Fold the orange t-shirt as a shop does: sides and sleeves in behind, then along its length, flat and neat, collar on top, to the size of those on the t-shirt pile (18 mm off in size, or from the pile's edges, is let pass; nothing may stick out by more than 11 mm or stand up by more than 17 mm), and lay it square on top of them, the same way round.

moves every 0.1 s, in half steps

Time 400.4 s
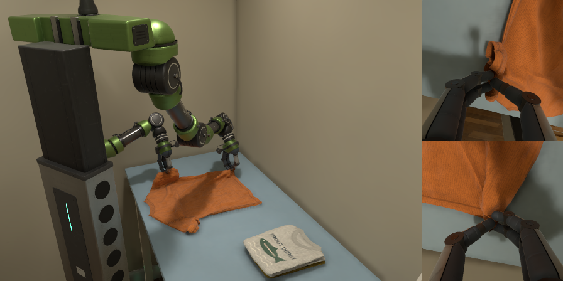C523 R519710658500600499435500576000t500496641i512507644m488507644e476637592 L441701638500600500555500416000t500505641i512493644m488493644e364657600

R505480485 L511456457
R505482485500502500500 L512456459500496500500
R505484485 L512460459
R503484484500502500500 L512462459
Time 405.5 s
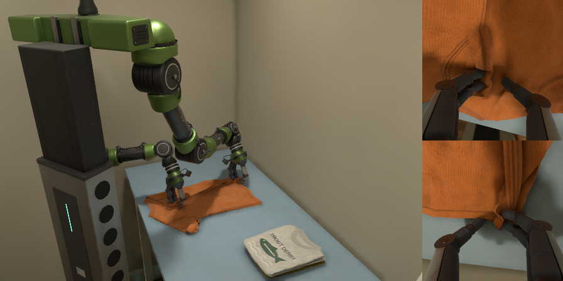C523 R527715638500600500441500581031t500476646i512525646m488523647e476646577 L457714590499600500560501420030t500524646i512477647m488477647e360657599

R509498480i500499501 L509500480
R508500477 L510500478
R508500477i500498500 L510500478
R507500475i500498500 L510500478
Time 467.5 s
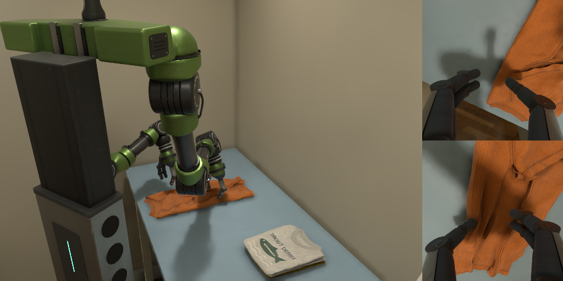C523 R496710604487598514431481570059t500462646i512537647m488538647e478650523 L444703623491599511564514424043t500531646i512471647m488470647e389657560

R501478498500496500500
R501480498500496500500
R501484498
hold
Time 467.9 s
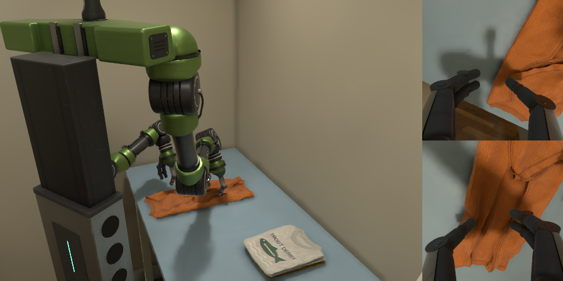C523 R496707604487598513429481568059t500462646i512537647m488538647e478650523 L444703623491599511564514424043t500531646i512471647m488470647e389657560

hold
hold
hold
B500505494
B501515484
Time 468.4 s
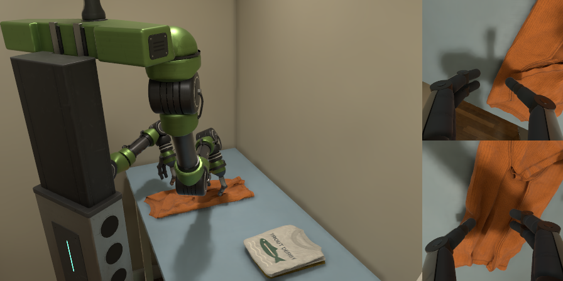C523 R496707604487598514430481569059t500462646i512537647m488538647e478650523 L445703624491599511563514423043t500531646i512471647m488470647e389657560

B502526472
B504536462
L493502506 B505544452
B506552444
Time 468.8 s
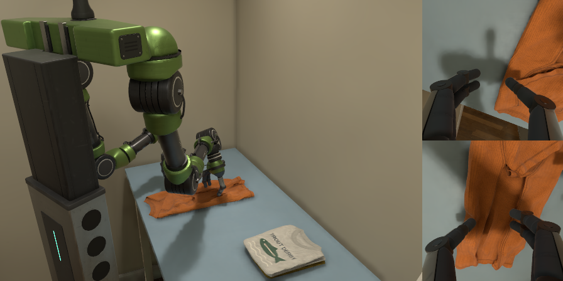C523 R496706604489598515439481577059t500462646i512537647m488538647e469650526 L447703630492599512553514416043t500531646i512471647m488470647e385657572

B507557437
B508561432
B508564429
B508565429
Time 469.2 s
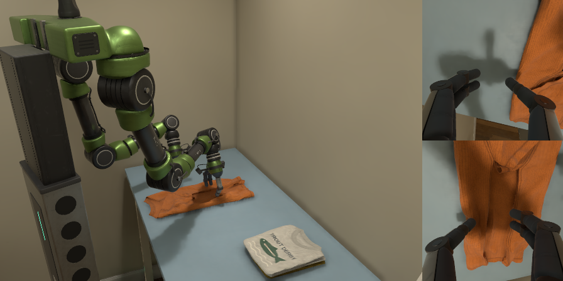C523 R496707605492598517456481588059t500462646i512537647m488538647e454650533 L453703640495599513535514408043t500531646i512471647m488470647e381657595

B508563431
B508560434
B507556438
B506550445
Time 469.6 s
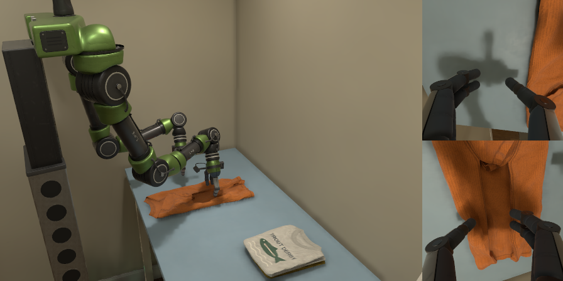C523 R495707606495598518473481594059t500462646i512537647m488538647e441650543 L460704649497599514517514402043t500531646i512471647m488470647e381656619

B504541454
R500498496 B503532464
B502523475
B501513487
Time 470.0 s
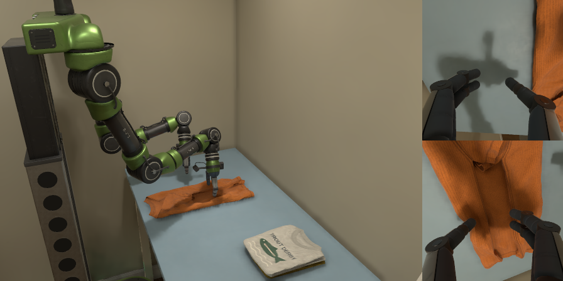C523 R495706606497598518482481597059t500462646i512537647m488538647e434650550 L464704652499599514507514401043t500531646i512471647m488470647e383657631

hold
hold
hold
hold
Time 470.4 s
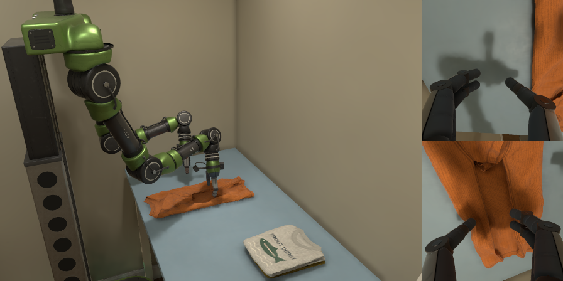C523 R495706605497598519482481597059t500462646i512537647m488538647e434650550 L464703651499599514507514401043t500531646i512471647m488470647e383657632

hold
hold
hold
hold
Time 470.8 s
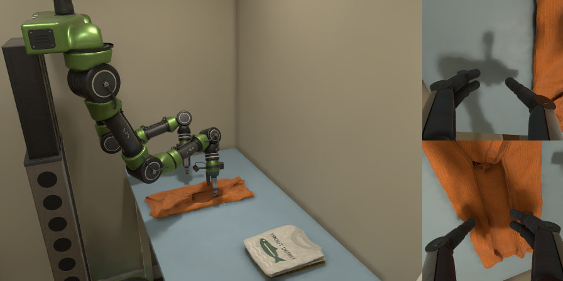C523 R495706606497598518482481597059t500462646i512537647m488538647e434650550 L464704652499599514507514401043t500531646i512471647m488470647e383657632

hold
Rm500499500 L501498498501502498500t500499500
R501498498500498500500 L502498501502504496500
R503498497498496499500 L505498503503510495500
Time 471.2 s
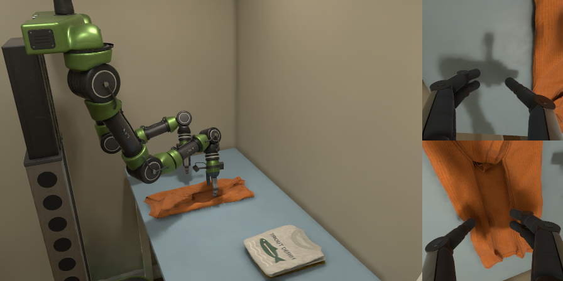C523 R496706606497598518482481597059t500462646i512537647m488537647e434650550 L465703652500599515506515401043t500530646i512471647m488470647e383657632

R508496497499494497500t500501500i500499500 L509496504504516491500
R511494496499490497500 L514496504506522487500
R514494498499488497500m500499500 L517494506508526484500
R517494497497486497500 L521494507511532481500
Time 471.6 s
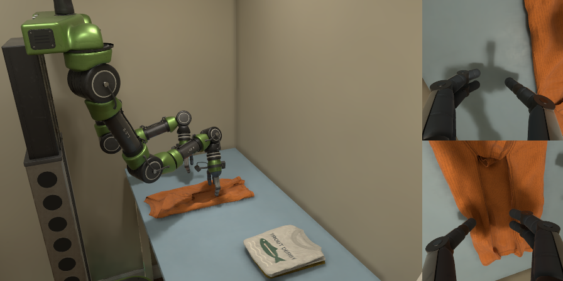C523 R498706605497598517476482596057t500462646i512537647m488537647e434650551 L468703653510598517495518402043t500530646i512471647m488470647e382657632

R517494497497486497500t500501500 L524494509512536479500m500501500
R518494495498484495500 L524494509513538482500
R518494495498484495500i500499500m500499500 L524494511513538482500
R520494496498484495500 L524494509514538484500
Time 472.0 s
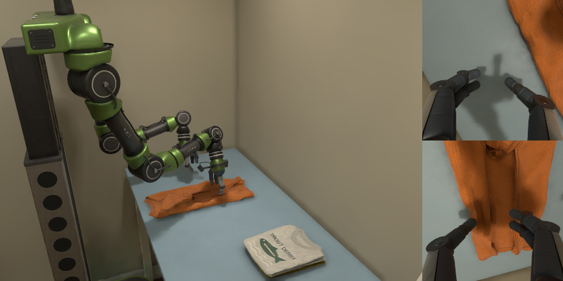C523 R501705605498599516467485593056t500463646i512537647m488536647e435649551 L472702655525595520476526407042t500530646i512471647m488471647e382657632

R520494496497484497500t500501500 L526496510516538485500
R519494498497484497500 L526496510515536487500
R517494497497484497500t500502499i500499499 L526496510517536488500
R519494498497482497500t500501500m500499500 L524496509517536488500
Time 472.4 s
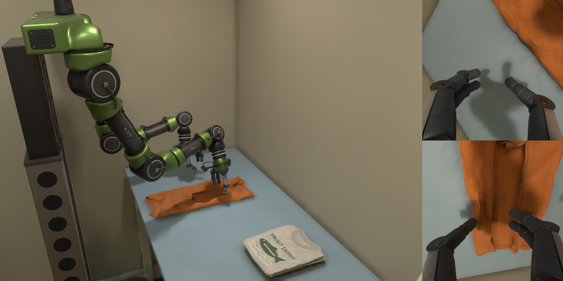C523 R504704604498599514458487590054t500464646i512535647m488536647e436649552 L477702657537590522459537417042t500530646i512471647m488471647e383657632

R517494497497482497500t500501500 L525496507517538488500
R519494498497484497500i500499500 L525496507517538488500
R518494495498484495500t500501500 L525496507518536489500
R520494496498484495500m500499500 L525496507518536491500
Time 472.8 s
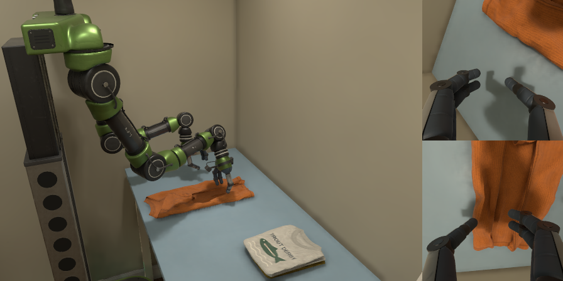C523 R508703604499599512449489585053t500465646i512535646m488535647e437648552 L482701659548585521445548432042t500530646i512471647m488471647e384656632

R518496495497484497500 L525496507519536491500
R517496497499484497500i500499500m500499500 L525496507520536494500
R517496497499484497500t500501499 L523498506521534498500
R518496495499482497500m500499500 L522498506522534504500
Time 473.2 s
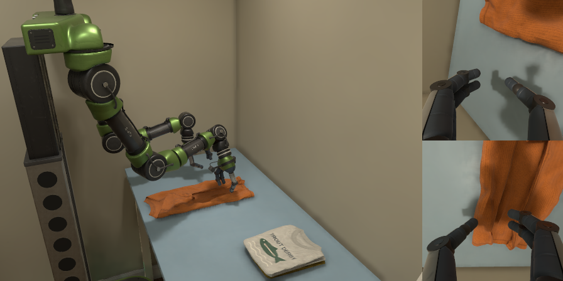C523 R511703604500599511441491580051t500466645i512534646m488534647e438648552 L487701660554581520434556450042t500530646i512471647m488471647e385656632

R520494496497482497500t500501500 L521496503523534506500
R520496496496484498500i500499500 L521496503523536508500
R520496496496484498500 L521496503524536511500
R518496495498484499500m500499500 L519498502523536513500
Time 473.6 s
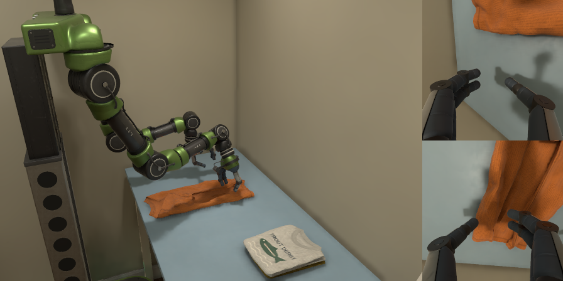C523 R515703603499600509433493574050t500466646i512533646m488534647e439648552 L491700661555581520423558473042t500530646i512471647m488471647e390655633

R518496495498482499500t500501500 L518498499522536515500
R518496495498482499500i500499500m500498500 L517496501522536515500
R520496496498484499500m500499500 L518496499521536516500
R520496496498484499500i500499500m500499500 L518496499521538516500
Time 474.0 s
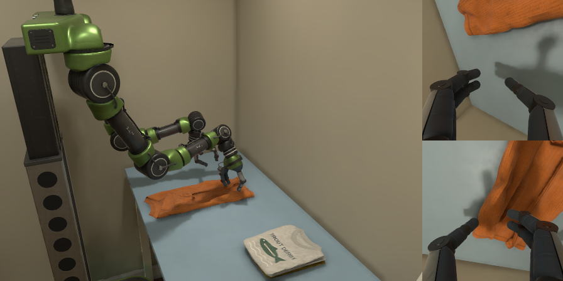C523 R518702602499600508426494567049t500467646i512533646m488533647e440647552 L494700661551584519415553498042t500530646i512471647m488471647e395654633

R517496497498484499500t500501500 L518496499521538516500
R517496497498482499500i500499500m500499500 L518498499519538516500
R516496499498482499500 L518498499518538517500
R516496499498484499500i500499500 L516498499518538517500
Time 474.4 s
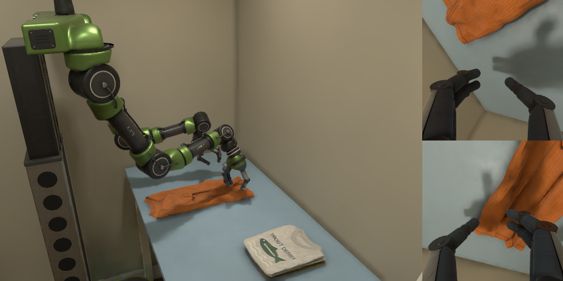C523 R521702602498600506419495559047t500468646i512532646m488532647e442647553 L497700661547586517413543523042t500530646i512471647m488471647e400653633

R514498498498484499500t500501500m500499500 L516496499518540517500
R513498500498484499500i500499500 L516498499517540517500
R513498500498482499500 L516496499517540517500
R513498501499482497500 L517498497514540517500
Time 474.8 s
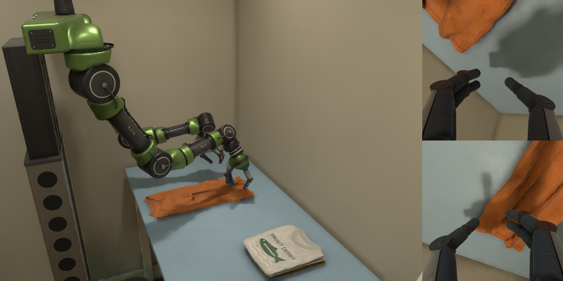C523 R524702602498600505414496551046t500468646i512531646m488532647e443646553 L500700661542589515418531548042t500530646i512471647m488471647e405651633

R512498503499484497500i500499500m500499500 L515498496514540517500
R512498503499484497500 L517498497514540517500
R512498503499484497500t500501500 L515498496514540517500
R512498503498482499500 L518498495512540517500
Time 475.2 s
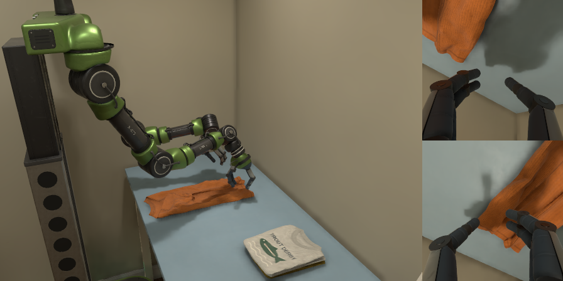C523 R526702603499600504409497542045t500469646i512531646m488531647e444646553 L503700660536592513429518568042t500530646i512471647m488471647e409650632

R512500503498482499500m500499500 L516498494511540518500
R512500503498484499500i500499500 L516498494509542518500
R510500502499484497500 L516498494509542519500
R510500502497484497500 L519498493507542519500
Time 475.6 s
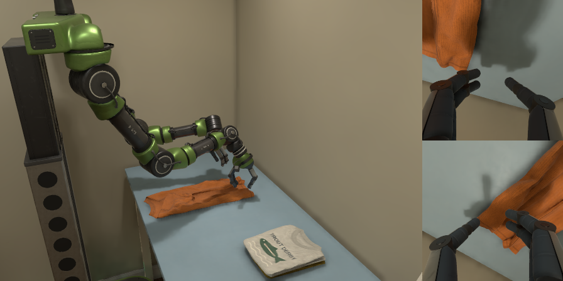C523 R528702603499600503406498533044t500469646i512530646m488530647e445645553 L506700659529595511446507584042t500530646i512471647m488471647e412648632

R509500504497482497500i500499500m500499500 L517498492507542519500
R509500504498484499500 L517498492505542518500
R509500504498484499500 L518498491505544518500
R510500502498484499500 L518500491503544517500
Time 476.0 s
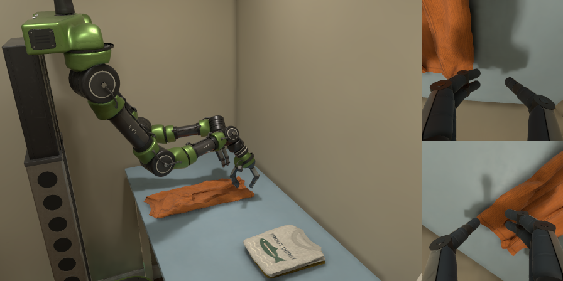C523 R530702604500600501403499524043t500469646i512530646m488530647e445645554 L509700658520598507469499595042t500530646i512471647m488471647e416646631

R508500502498482499500 L516500490504544515500
R508500502498482499500 L516498490502542514500
R506498501500482500500t500501500 L514500489503542512500
R505500503500484500500 L514498489503542512500
